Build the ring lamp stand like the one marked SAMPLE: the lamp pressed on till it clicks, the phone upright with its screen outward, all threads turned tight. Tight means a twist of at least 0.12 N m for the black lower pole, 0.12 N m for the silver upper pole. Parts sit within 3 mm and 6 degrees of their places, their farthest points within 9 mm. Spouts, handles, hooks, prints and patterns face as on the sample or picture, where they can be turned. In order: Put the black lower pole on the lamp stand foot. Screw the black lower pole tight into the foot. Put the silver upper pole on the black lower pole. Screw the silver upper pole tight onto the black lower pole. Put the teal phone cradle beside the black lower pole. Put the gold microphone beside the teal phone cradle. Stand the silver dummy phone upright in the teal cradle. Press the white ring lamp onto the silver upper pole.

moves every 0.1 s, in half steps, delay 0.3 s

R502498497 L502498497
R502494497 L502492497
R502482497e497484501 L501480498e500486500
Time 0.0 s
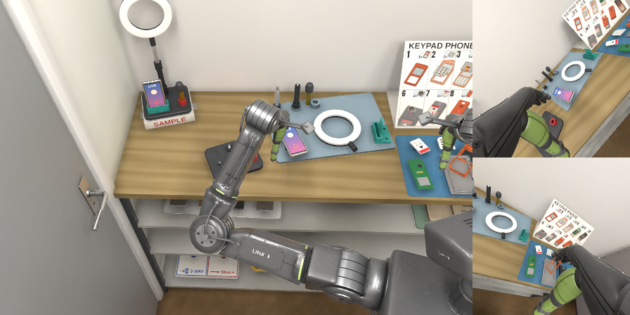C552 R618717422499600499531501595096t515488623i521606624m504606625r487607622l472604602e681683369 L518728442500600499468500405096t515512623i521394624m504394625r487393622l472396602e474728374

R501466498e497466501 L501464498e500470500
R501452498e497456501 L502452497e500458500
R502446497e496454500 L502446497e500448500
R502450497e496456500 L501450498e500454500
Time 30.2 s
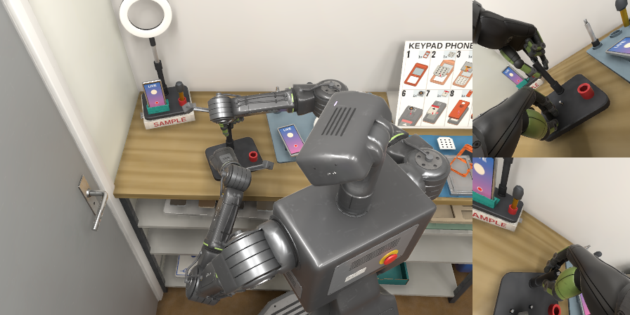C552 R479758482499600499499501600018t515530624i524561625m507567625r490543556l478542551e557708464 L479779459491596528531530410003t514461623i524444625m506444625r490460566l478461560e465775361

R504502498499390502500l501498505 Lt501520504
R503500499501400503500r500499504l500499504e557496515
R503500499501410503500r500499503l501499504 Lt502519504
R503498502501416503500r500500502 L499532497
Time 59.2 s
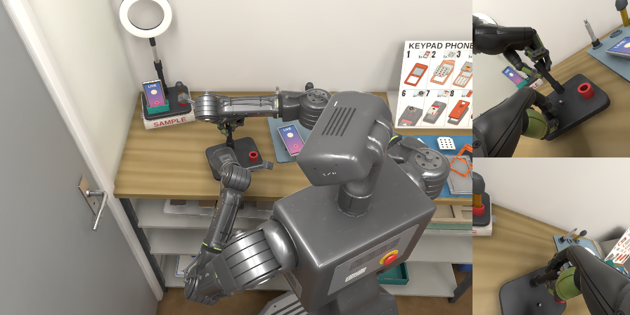C552 R479760483499600499555501584011t511534623i523558624m506561626r490540561l479539555e542709453 L479779459491595528531530410002t515460623i524444625m506444625r490460566l478461560e465775361

hold
Rt510516495
Rt505509498i499498500m499493498
Rt500501500i499500500m500499500r500499501l500499501
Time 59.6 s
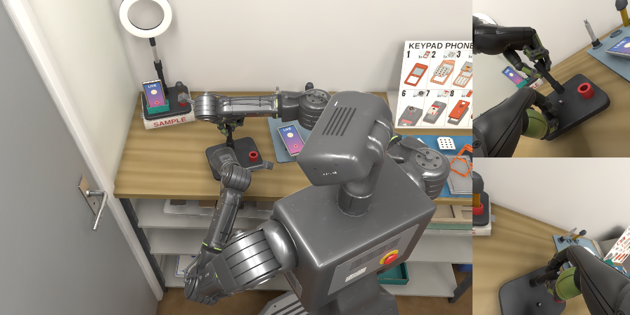C552 R479760483499600499555501584011t511534623i523558624m507561625r490540558l479540552e542709453 L479779459491595528531530410002t515460623i524444625m506444625r490460566l478461560e465775361

Rt500498500i500502500m500502500
Rt500496500i500504500m500504500
Rt502491500i500510500m500510499r500500502l500500501
Rt503490500i500513500m500510499r500500502l500500502
Rt503493501i500509501m500507500r500501504l500501504 Lt499521504
Rm499502500r500501504l500500504
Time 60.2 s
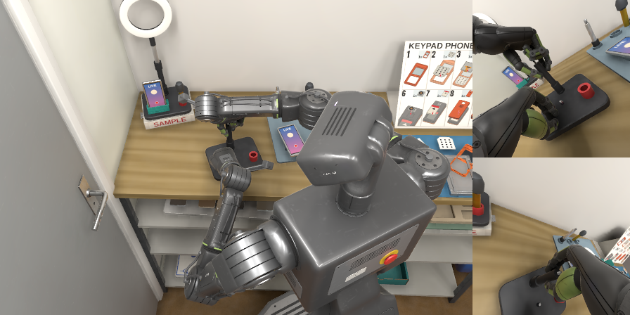C552 R479760483499600499555501583017t511531623i523561624m507564626r491540559l478539553e542709453 L479779459491595528531530410002t515460623i524444625m506444625r490460566l478461560e465775361

R501492503t502499501r500500503l501500502
R501478503r500500502l500500502
R501460503r499500502e499470502
R501444503l500500502e502462501
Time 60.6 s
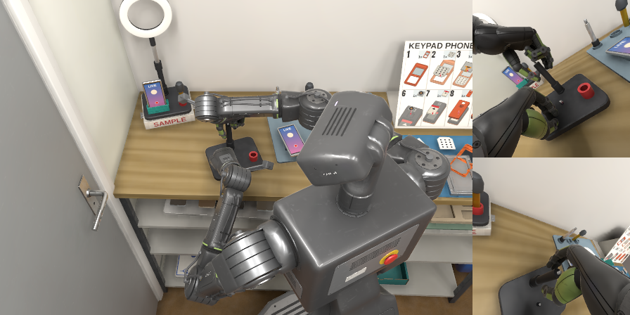C552 R479760483499600499555502583035t514522624i523572625m507573625r491540563l478539557e542709453 L479779459491595528531530410002t515460623i524444625m506444625r490460566l478461560e465775361

R501436506500498500500r500500502e504450500
R502442511499492502500r500500501e515452507
R511454526498482503500i500499500m500499500
R521464552496472507500
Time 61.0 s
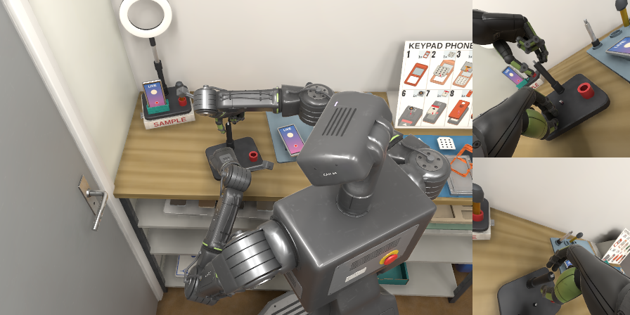C552 R479750483499600499555502584035t515522625i523572625m506572625r490540565l478539559e542701453 L479779459491596528531530410002t515460623i524444625m506444625r490460566l478461560e465775361

R532474576497466508500
R541486588498464506500 Lt499522504
R550496589498466506500
R560504588500468504500
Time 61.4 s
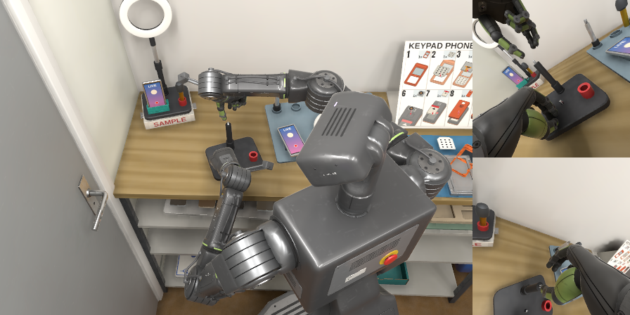C552 R482741490496600497541505591034t515522625i523571625m506572625r490540566l478539559e552696460 L479779459491595528531530410001t515460623i524444625m506444625r490460566l478461560e465775361

R567510584502470504500e590508537
R574514577504472500500e588504530
R581516567504478498500
R586516555503482495500
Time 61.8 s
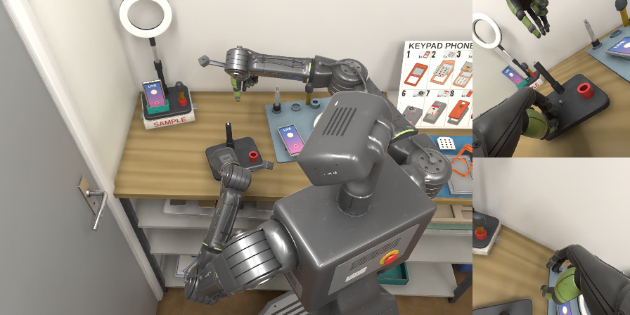C552 R493740509493600495517506598034t515522625i523571625m506571625r490540566l478539559e569697469 L479779459491596528531530410001t515460623i524444625m506444625r490460566l478461560e465775361

R582518546503486495500
R571522534503490495500
R549524520503494495500
R525520509503498495500
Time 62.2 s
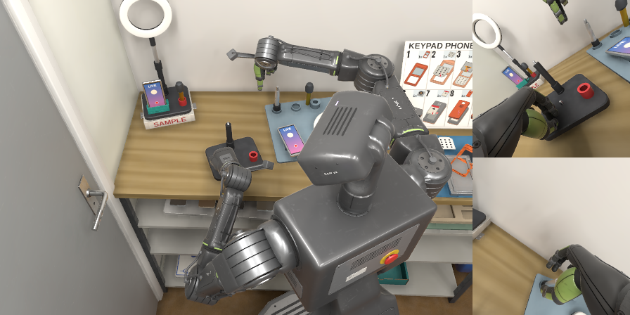C552 R511744523496600497501503600034t515522625i523571625m506571625r490540566l478539559e587699473 L479779459491596528531530410002t515460623i524444625m506444625r490460566l478461560e465775361

R508514503
R500510500501500498500
hold
Lt501522504
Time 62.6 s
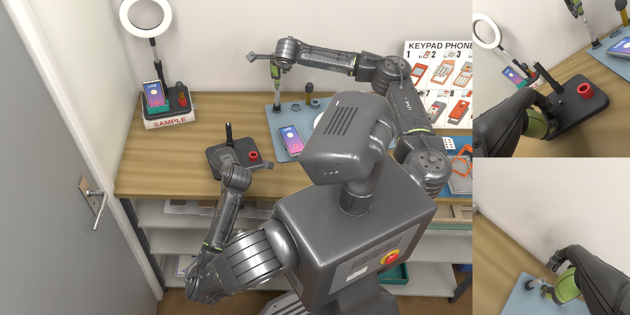C552 R520748527499600499497501600034t515522625i523571625m506571625r490540566l478539559e593702474 L480779459491596528531530410002t514460623i524444625m506444625r490460566l478461560e465775361

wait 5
R497498498
hold
hold
R499500502
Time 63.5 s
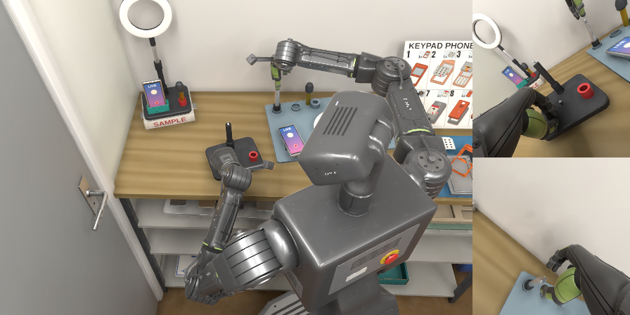C552 R520749527499600500497500600034t515522625i523571625m506571625r490540566l478539559e593702474 L479779459491596528531530410002t515460623i524444625m506444625r490460566l478461560e465775361

R499502502t500501500
R499510502t500506499i500498500m500498500
R499520502t500502500e500504500 Lt501521504
R499536502t500507498i500497499m500497499r500500499e500510500
R497550501501498498500t500504500i500496500m500496500r500500501e498516499 Lt502521504
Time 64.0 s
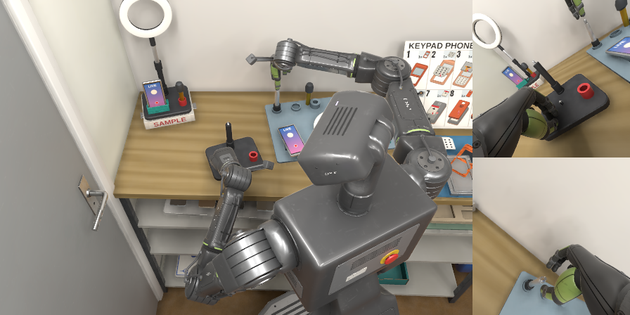C552 R520749527499600500497500600034t515522625i523571625m506571625r490540566l478539559e593702474 L479779459491596528531530410002t515460623i524444625m506444625r490460566l478461560e465775361

R498554499t500505500i501494500m500494500r500500501e501526498
R498548499t500502500i500499500m500499500r500500499e501526498
R500536500t500501500i500498500m500498500r500500499e501520498
R499524502t500503500i500496500m500496500r500501500e501512498
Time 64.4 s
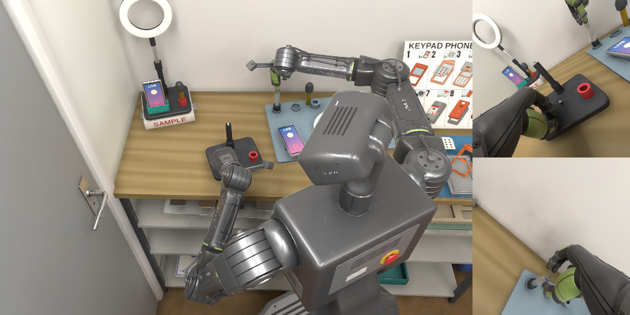C552 R520758527500600500497500600024t515529624i523567625m506568625r490540566l478539559e593706474 L479779459491596528531530410002t515460623i524444625m506444625r490460566l478461560e465775361

Ri500496500m500496500r500500501e497504501
R500502500i500495500m500496500
Rt500503500i500496500m500496500
Rt500504499i500498499m500498499r500500499
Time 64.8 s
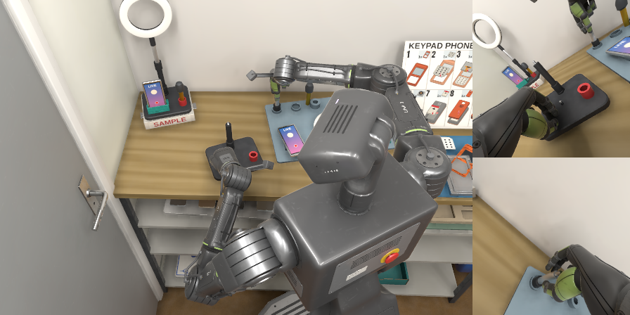C552 R520765527500600500497500600017t515531624i524563625m506563625r490540566l478539559e592709474 L479779459491596528531530410002t515460623i524444625m506444625r490460566l478461560e465775361

Rt501511497i499495498m500495498r500500497l501500498
Rt501515495i499495498m500494497
Ri499495499m500493497r500500497l501500497
R497488501m500491497r500500497
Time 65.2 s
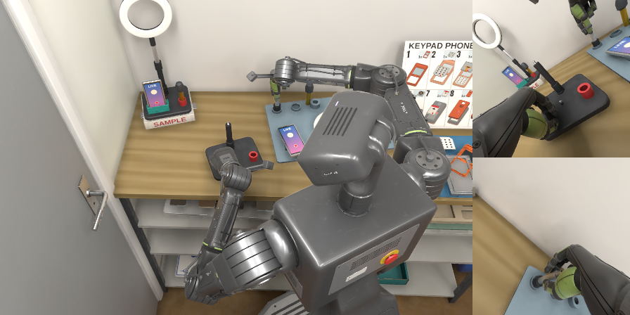C552 R520765527500600500497500600011t516534624i524559625m506561625r490540566l478539559e592708474 L479779459491596528531530410002t515460623i524444625m506444625r490460566l478461560e465775361

R497474501t499508497i500497499m500493497r500500497l501500498
R497470501r500500497l500500498 Lt501521504
R500474500r500500497l500500498
R500482500t500511497m499492497l500500498
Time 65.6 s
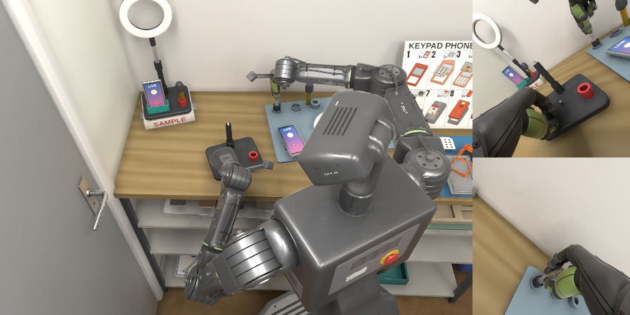C552 R520763527500600500497500600007t516537623i523556624m506561625r490540562l479539556e592707474 L479779459491596528531530410002t515460623i524444625m506444625r490460566l478461560e465775361

R500490500t500509497m499493497r500501497l500501498
Rl500501498
hold
hold
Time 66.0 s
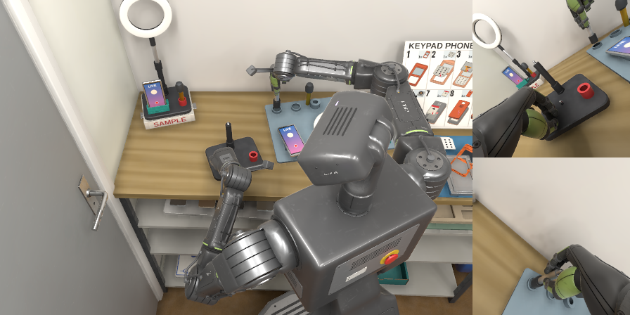C552 R520758527500600500497500600007t516536623i524556624m506560625r490540559l479539554e593706474 L479779459491596528531530410002t515460623i524444625m506444625r490460566l478461560e465775361

R493486500498496499500t499509497r500501499l500501499
R484472499495490497500 Lt501520504
R464456493492482495500
R448450485490474493500r499501499
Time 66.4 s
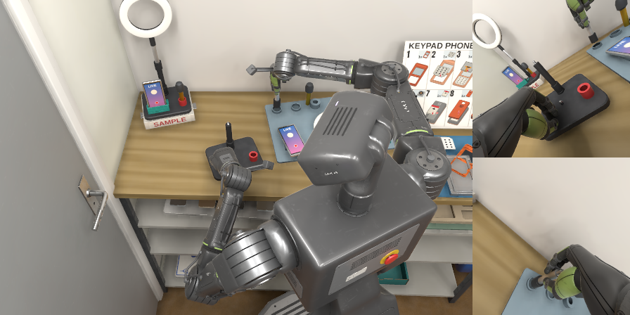C552 R520758527500600500496500600007t516536623i524556624m506560625r490541557l478540552e593705474 L479779459491596528531530410002t515460623i524444625m506444625r490460566l478461560e465775361

R438452479489466495500e457470493
R437458476489464498500
R442462475493464500500
R448466474494462501500
